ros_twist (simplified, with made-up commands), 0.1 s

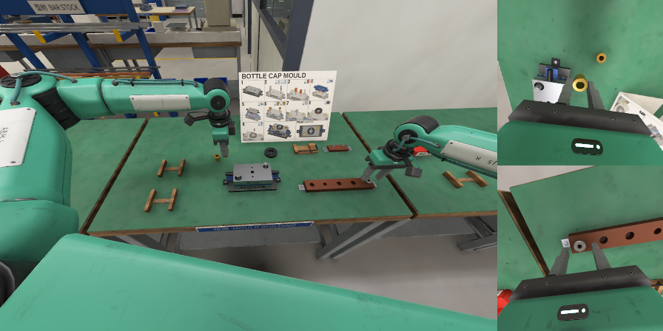R 563 -369 56, 1 -1 -100, -22 98 -1, 46. L 551 179 115, 1 1 -100, 97 23 1, 28. Camera 131 13 548, 63 11 -77, 17 -98 0

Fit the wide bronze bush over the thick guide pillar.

right_twist: {linear: {x: 0.000, y: 0.000, z: 0.000}, angular: {x: 0.00, y: 0.00, z: 0.00}}
right_gripper: {position: 0.046}
left_twist: {linear: {x: -0.165, y: -0.149, z: 0.044}, angular: {x: 0.00, y: 0.00, z: 0.00}}
left_gripper: {position: 0.000}
